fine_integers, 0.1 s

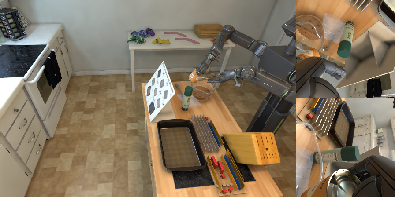R 565 -188 1147, 44 -26 -86, 51 86 0, 70, tips 13 -1 105, 18 85 106, 4 79 106, -10 79 102, -23 79 90. L 656 114 1301, 93 -36 -1, 21 53 82, 81, tips 13 11 103, 20 -89 104, 5 -90 105, -9 -34 55, -18 -33 51. Base. Camera 1193 941 1894, -15 -75 -64, -98 18 3
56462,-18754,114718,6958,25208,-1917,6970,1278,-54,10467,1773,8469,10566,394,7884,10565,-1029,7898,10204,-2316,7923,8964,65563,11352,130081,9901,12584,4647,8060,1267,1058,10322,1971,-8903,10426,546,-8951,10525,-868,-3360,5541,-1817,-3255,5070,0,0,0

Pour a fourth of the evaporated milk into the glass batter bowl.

55579,-18295,114812,6880,24943,-2015,5480,1455,4506,9678,1642,6139,10776,460,6492,10424,-1030,7882,10205,-2316,7927,8962,65525,11374,130102,9901,12582,4649,8060,1266,1033,10331,1973,-8903,10426,548,-8952,10525,-805,-3318,5621,-1793,-3253,5056,2,-7,1
